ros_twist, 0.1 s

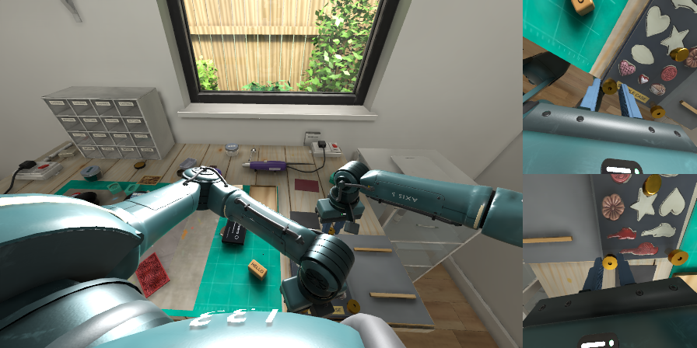R 486 4 56, -1 -1 -100, -58 82 -1, 25. L 265 18 58, 0 2 -100, 70 -71 -2, 34. Base. Head 28 40. Camera 105 39 545, 68 36 -64, 46 -89 0

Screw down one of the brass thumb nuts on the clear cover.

right_twist: {linear: {x: 0.000, y: 0.000, z: 0.000}, angular: {x: 0.00, y: 0.00, z: 0.00}}
right_gripper: {position: 0.016}
left_twist: {linear: {x: 0.000, y: 0.000, z: 0.000}, angular: {x: 0.00, y: 0.00, z: 0.00}}
left_gripper: {position: 0.034}
cmd_vel: {linear: {x: 0.000, y: 0.000}, angular: {z: 0.00}}
head: {pan: 0.00, tilt: 0.00}
